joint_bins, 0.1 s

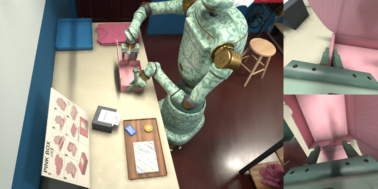R joints 70 39 -77 104 104 -110 15, 458 -173 73, 0 0 -100, 99 -12 0, 72. L joints 32 12 -54 104 21 -101 76, 510 52 41, 70 2 -72, -12 -98 -15, 13. Torso joints 325. Base. Camera 745 896 1123, -22 -57 -79, -97 24 10

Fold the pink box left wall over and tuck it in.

128 128 128 128 128 128 128 168 126 131 131 131 131 135 129 0 128 128 128 128
